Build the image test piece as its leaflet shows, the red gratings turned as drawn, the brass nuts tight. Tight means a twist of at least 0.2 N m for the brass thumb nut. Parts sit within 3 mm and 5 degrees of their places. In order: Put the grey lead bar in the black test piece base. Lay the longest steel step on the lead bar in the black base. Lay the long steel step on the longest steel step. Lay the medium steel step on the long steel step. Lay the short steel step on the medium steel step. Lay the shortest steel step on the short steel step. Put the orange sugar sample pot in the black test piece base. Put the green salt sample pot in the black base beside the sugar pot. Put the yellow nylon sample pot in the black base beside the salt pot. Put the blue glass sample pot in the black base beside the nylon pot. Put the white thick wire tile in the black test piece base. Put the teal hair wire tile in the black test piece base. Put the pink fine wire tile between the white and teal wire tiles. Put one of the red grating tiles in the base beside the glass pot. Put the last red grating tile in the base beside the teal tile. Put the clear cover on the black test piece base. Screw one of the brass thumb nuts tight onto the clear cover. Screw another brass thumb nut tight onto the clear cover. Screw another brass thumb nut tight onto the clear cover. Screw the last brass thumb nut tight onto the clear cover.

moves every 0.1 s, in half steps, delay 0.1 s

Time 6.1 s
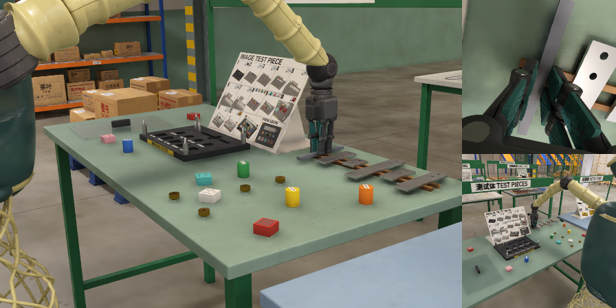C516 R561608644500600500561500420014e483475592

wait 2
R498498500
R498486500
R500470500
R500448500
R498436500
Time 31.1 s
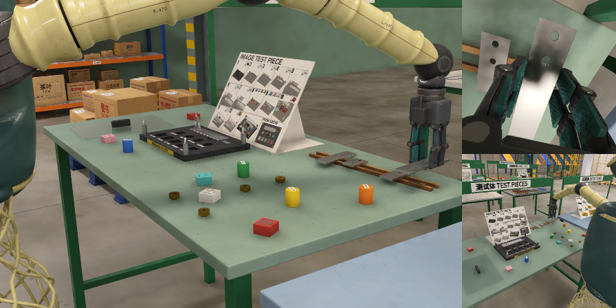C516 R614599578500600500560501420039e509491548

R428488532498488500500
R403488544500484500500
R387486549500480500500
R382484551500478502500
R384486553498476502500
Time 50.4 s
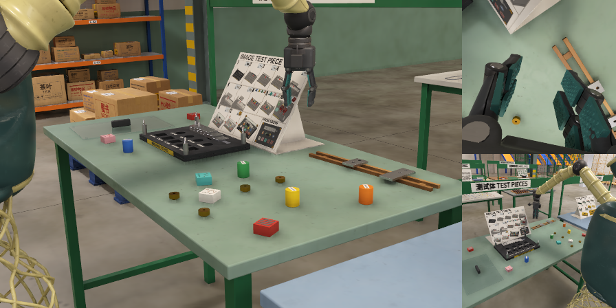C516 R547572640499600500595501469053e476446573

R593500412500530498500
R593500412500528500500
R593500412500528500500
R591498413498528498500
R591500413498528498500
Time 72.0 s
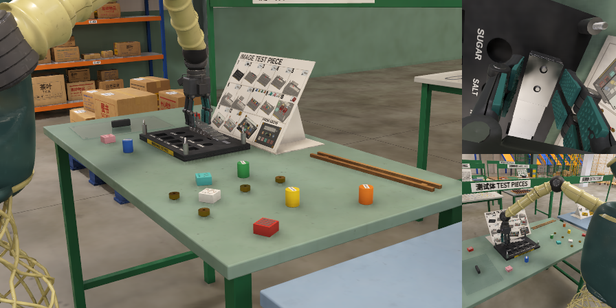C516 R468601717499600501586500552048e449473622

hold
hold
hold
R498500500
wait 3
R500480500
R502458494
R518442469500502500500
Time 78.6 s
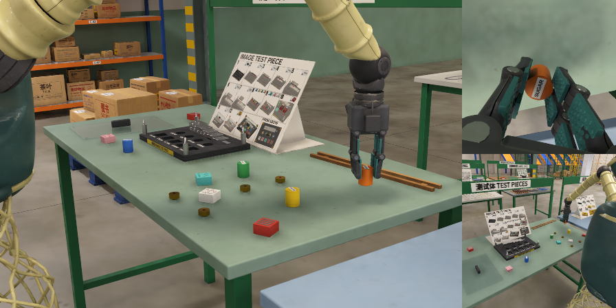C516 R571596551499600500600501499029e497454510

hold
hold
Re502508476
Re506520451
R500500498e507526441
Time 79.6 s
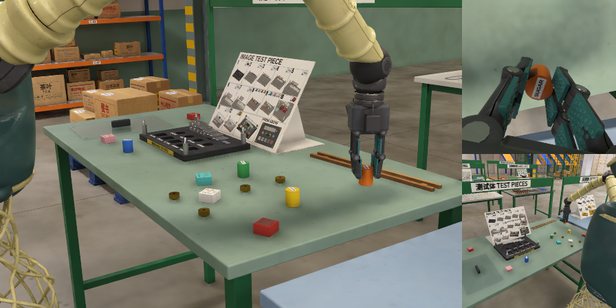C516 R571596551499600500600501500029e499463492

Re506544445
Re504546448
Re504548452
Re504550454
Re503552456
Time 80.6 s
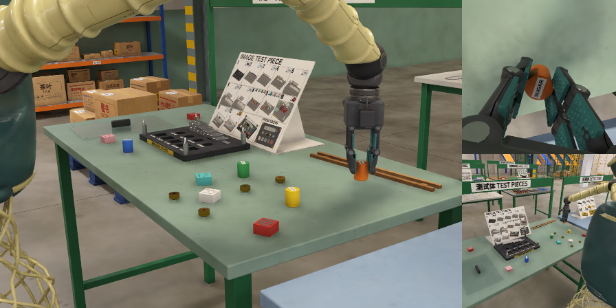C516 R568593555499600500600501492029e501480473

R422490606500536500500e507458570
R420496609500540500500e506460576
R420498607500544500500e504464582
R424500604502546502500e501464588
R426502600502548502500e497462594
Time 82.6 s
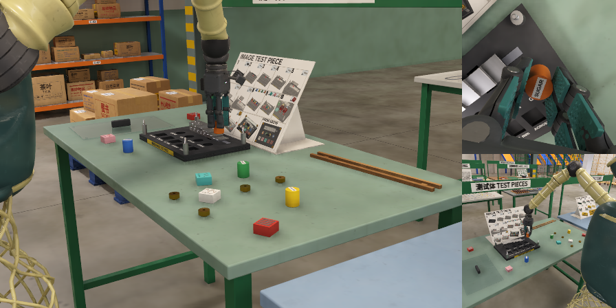C516 R484592670500600499458499409029e469448586

R422498604502546500500e425514586
R422500604502544500500e436524575
R424502602502540500500e439530571
R426504602500538500500e433534571
R427512598500534500500e433540569
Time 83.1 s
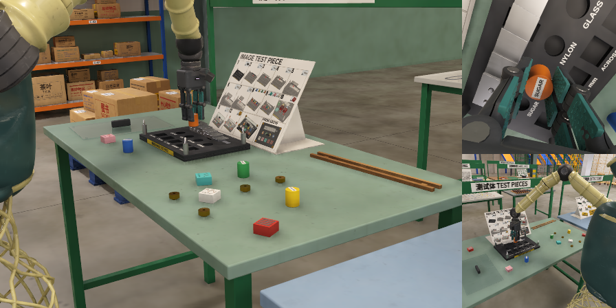C516 R463592699500600499424499435029e450453609

R436524583502526500500e445546563
R466534547502514500500e475538536
R489534515e505530514
R502518500e514514501
R504504498
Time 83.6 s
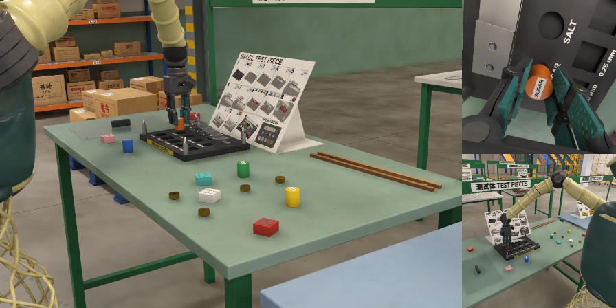C516 R452599713500600499414499448029e439464623

hold
R498500500
hold
R502504500
R500510502502498498500
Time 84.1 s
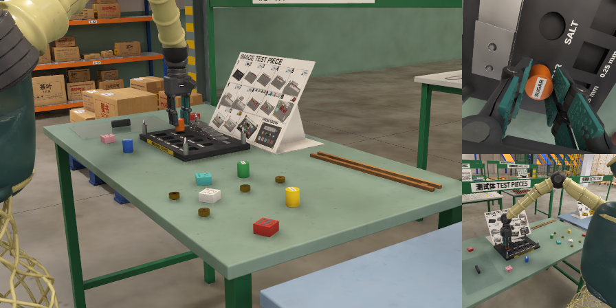C516 R452599713500600500415499448029e440465623

R500510502
R500508500
R500506498
R500508498
R500512500
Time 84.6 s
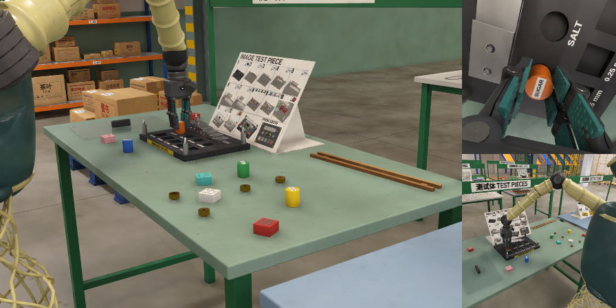C516 R453602713500600500415501447029e440466623

R498514500
hold
R500502500
hold
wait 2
R500500500500500500515
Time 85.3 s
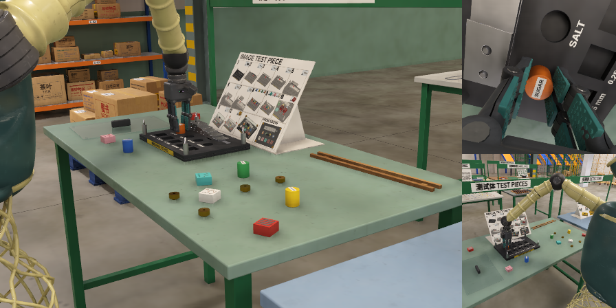C516 R453604714500600500415500447029e440468624

R500500500500500500513
hold
hold
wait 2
R500482500
R502462496
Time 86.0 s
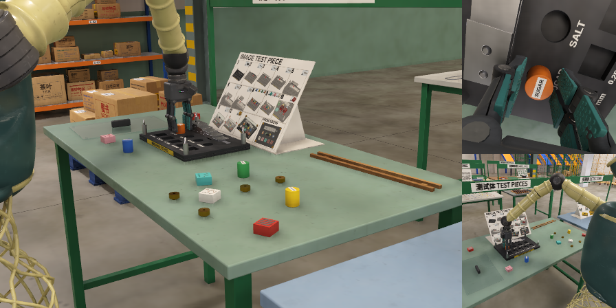C516 R453604714500600500415500447042e440468624

R514448469500494500500e515454467
R527446438500486500506e532440445
R543462410500478500500e547440432
R552484392498472500500e556450427
R555494385498466502500
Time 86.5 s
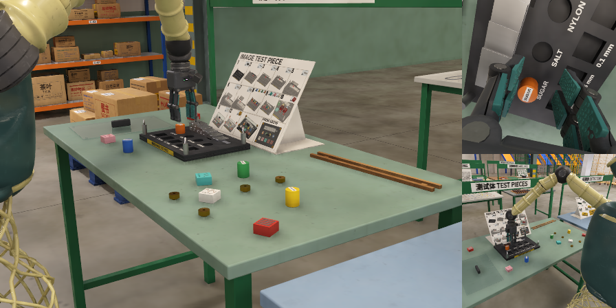C516 R458593701501600501421501439048e445455613

R553496385498460502500
R553496385498458500500e566470415
R553496385498458500500e567476410
R553498385498456500500e563480409
R553498387498454500500e561484405
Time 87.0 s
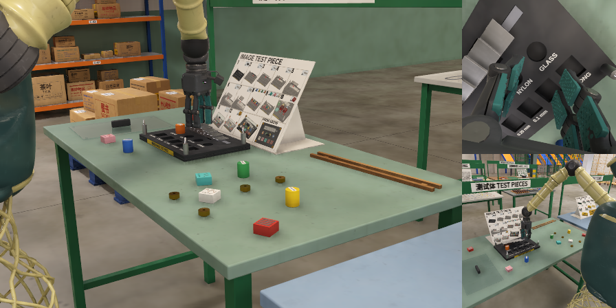C516 R471591673500600501445501417048e463445590

R553496387498456500500e560488401
R555496385498456500500e556490395
R553498385498458500500e552494394
R553498385498460500500e548498390
R553498385498462500500e543500388
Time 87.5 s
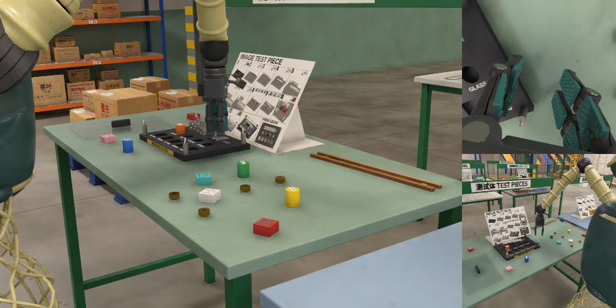C516 R488591638500600501488501401048e479441561

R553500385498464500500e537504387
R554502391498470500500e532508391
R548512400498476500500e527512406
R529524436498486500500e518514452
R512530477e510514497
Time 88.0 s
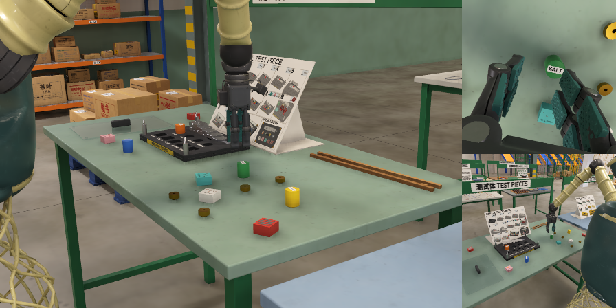C516 R502592608499600501520501402048e489443531

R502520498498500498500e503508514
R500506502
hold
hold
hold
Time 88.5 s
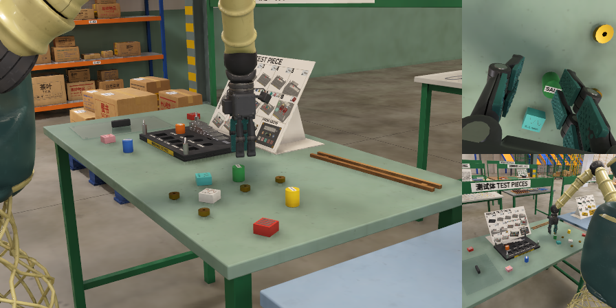C516 R503596605500600500522500402048e490445531

hold
R493498490
R488498475
R480500455500498500500
R475500442e491484463
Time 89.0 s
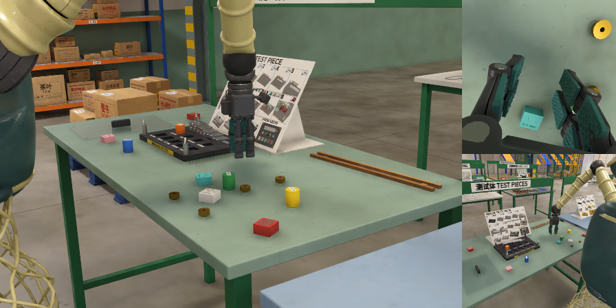C516 R502596602500600500522500402048e490444529

R476500450500498500500
R485500467
R493500485
hold
hold
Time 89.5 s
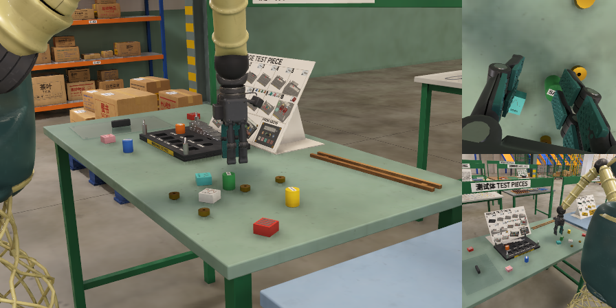C516 R497596591500600500523500403048e488441523

R500500500
R498500498
R493500483500504500500
R485500465500510500500
R482498455500512500500e486484481
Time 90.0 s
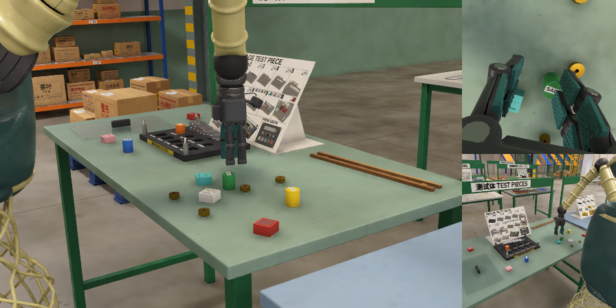C516 R497596589500600500521500402048e487440522

R483498459500512500500e488486481
R488500475e493492490
R497500492498502500500e498498500
R500500500e500500502
Re500502500
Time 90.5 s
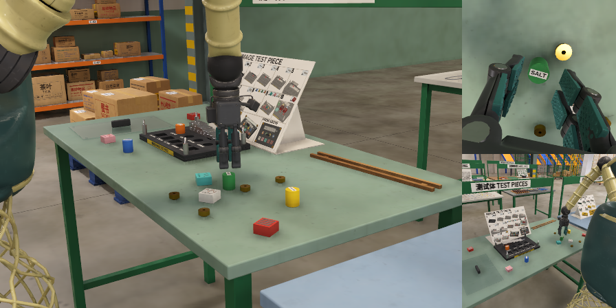C516 R494596582500600500514500401048e484437519

hold
hold
R498508502
R498520502
R500534502
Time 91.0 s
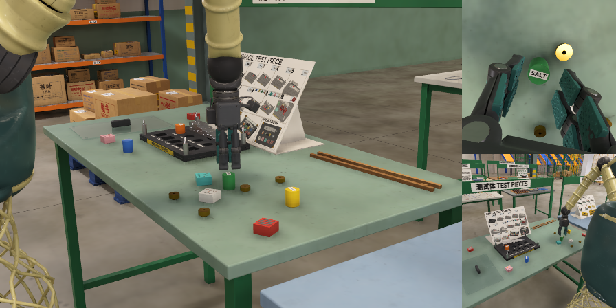C516 R494598582500600500514500401048e485437520

R500544502e515520539
R498538500e514518531
R500524500
R500510500
hold
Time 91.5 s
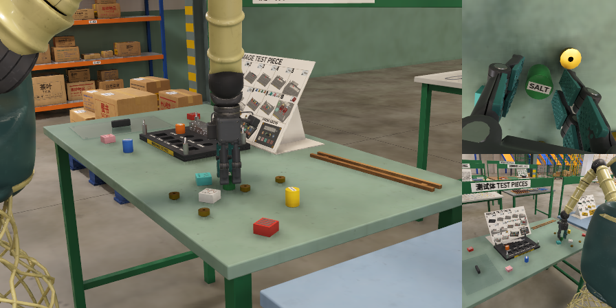C516 R494607582499600500514500401048e488442528

hold
R500498500500500500460
R500498500500500500460
R498500500500500500460
R498500500500500500490
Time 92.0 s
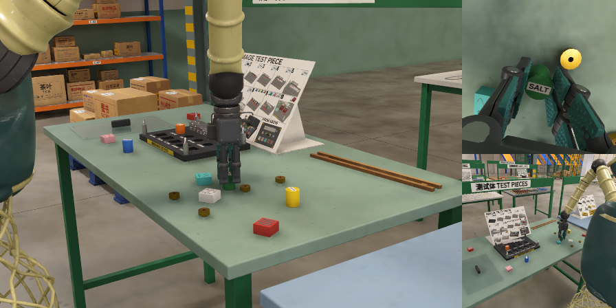C516 R494607582500600500514500401029e488442528

R500500500500500500490
R500500500500500500490
R500498500
R500486500
R500470500
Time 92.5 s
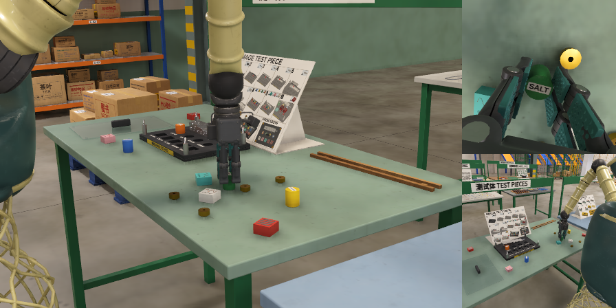C516 R494606582499600500514500401029e488442528

R498450500
R498440500e480474447
R498460500e489486463
Re497498486
R500502502
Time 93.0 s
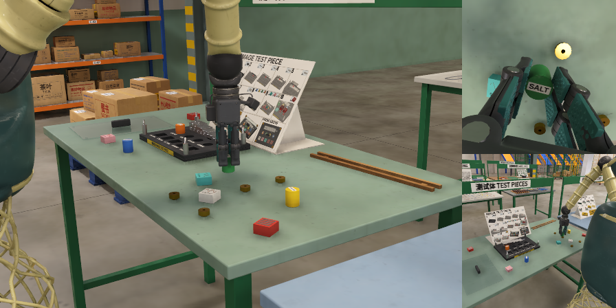C516 R494595581500600500514500401029e484436519

hold
R498496502
R495488512
R492482529500498500500
R483482562500494500500e497496536
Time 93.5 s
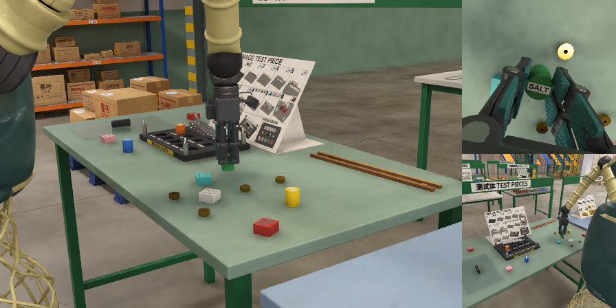C516 R493594584499600500514500401029e484436519

R473486594500492500500e499502566
R469492613500490500500e501508586
R465498619500488500500e501516588
R465500619502488500500e499520588
R467500617502488500500e499522584
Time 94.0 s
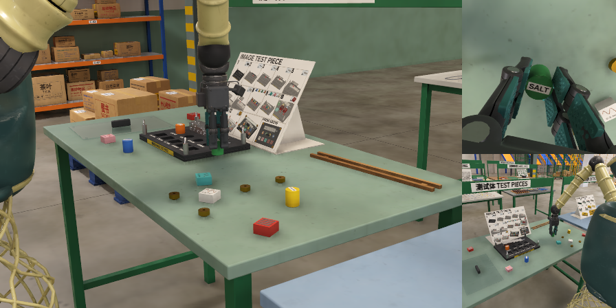C516 R486592611500600499523499403029e483437538

R467498619502488500500e497524585
R465500621502488500500e494528583
R467502619502486500500
R467500617502486500500
R467500619502486500500e488534579
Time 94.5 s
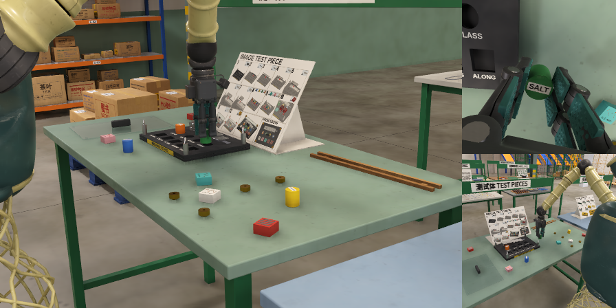C516 R477592643500600499535499406029e481444562

R467500619502486500500e490540575
R467500619502488500500e484540575
R467500617502488500500e478540578
R467500619502488500500e476544578
R469504617502490500500e474548578
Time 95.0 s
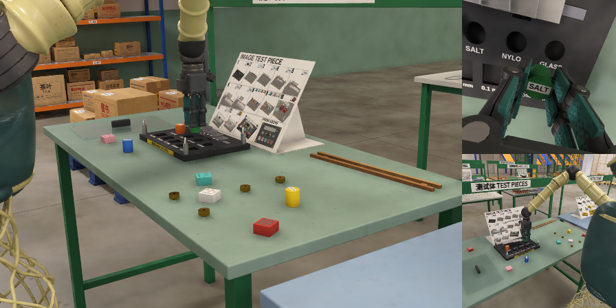C516 R467591676500600499546499411029e477455584

R471514611502490500500e472552576
R474524598502492498500e471554570
R485532559
R496532520
R502520502
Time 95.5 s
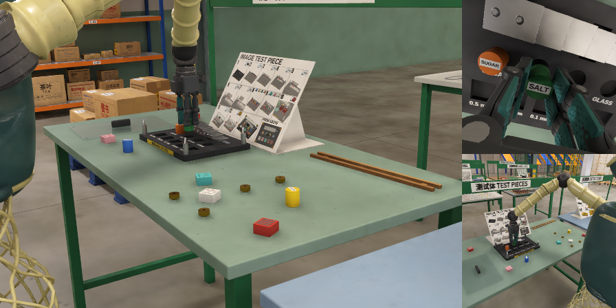C516 R461596700501600498552498415029e470469603

R502506498502500500500
hold
hold
R500504498
R500508498500500502500
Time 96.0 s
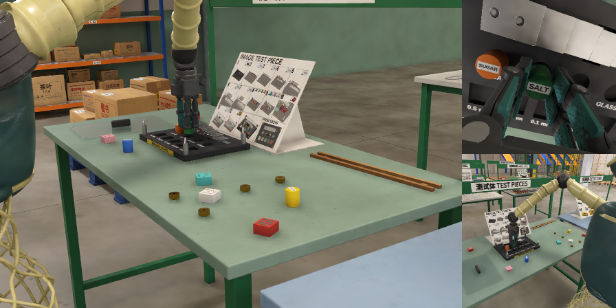C516 R461599700501600500552499415029e469470604

R500510498
R500508500
R500508500
R500508498
R500510498
